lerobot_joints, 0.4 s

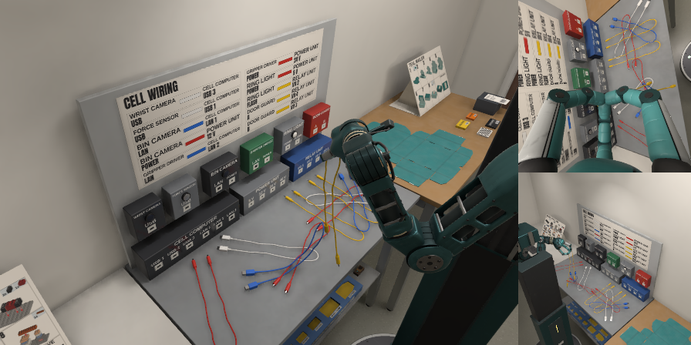R joints 59 18 130 -82 -91 -145, 73 -398 451, -53 -46 -71, 60 39 -70, 0, tips 0 -7 137, 7 4 138, -7 4 137. Torso joints 839. Base. Camera 803 -62 976, -61 -51 -61, -64 77 1
{"j1.pos": 59.0, "j2.pos": 18.4, "j3.pos": 130.4, "j4.pos": -81.6, "j5.pos": -91.2, "j6.pos": -145.1, "grip.pos": 0, "thumb_x.pos": 0.0, "thumb_y.pos": -6.8, "thumb_z.pos": 137.4, "index_x.pos": 7.2, "index_y.pos": 4.1, "index_z.pos": 138.0, "middle_x.pos": -7.4, "middle_y.pos": 4.3, "middle_z.pos": 137.0, "t1.pos": 838.7, "forward.pos": 0.0, "left.pos": 0.0, "turn_left.pos": 0.0}

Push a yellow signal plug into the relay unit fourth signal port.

{"j1.pos": 59.1, "j2.pos": 21.4, "j3.pos": 131.1, "j4.pos": -81.7, "j5.pos": -91.6, "j6.pos": -148.7, "grip.pos": 3, "thumb_x.pos": 0.0, "thumb_y.pos": 7.3, "thumb_z.pos": 125.8, "index_x.pos": -11.2, "index_y.pos": -6.5, "index_z.pos": 120.5, "middle_x.pos": 10.6, "middle_y.pos": -6.2, "middle_z.pos": 121.0, "t1.pos": 838.7, "forward.pos": 0.0, "left.pos": 0.0, "turn_left.pos": 0.0}
